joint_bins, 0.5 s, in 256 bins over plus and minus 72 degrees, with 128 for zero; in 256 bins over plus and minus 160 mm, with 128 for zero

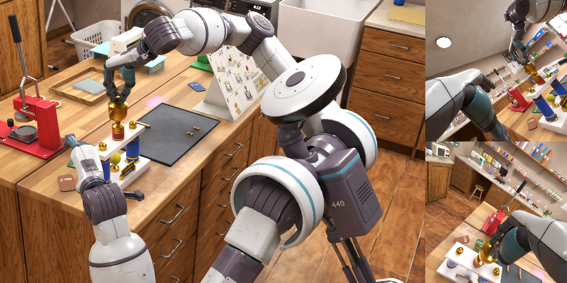R joints 154 16 -82 101 79 -91 76, 677 160 306, 6 1 -100, 99 15 7, 3, tips 21 46 153, 34 70 155, 9 68 154. L joints 39 46 47 134 85 -67 -5, 565 430 222, 69 -31 -66, -60 28 -75, 119, tips 21 14 152, 30 -130 154, 6 -130 154. Torso joints 280. Base. Camera -403 1302 1081, 47 -73 -51, -81 -58 8

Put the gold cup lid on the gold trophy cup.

133 130 131 126 134 125 124 51 128 119 128 128 138 127 128 139 128 128 128 128 128 128 128 129 255 128 128 128 128 128 128 128 128 128 127 128 128 128
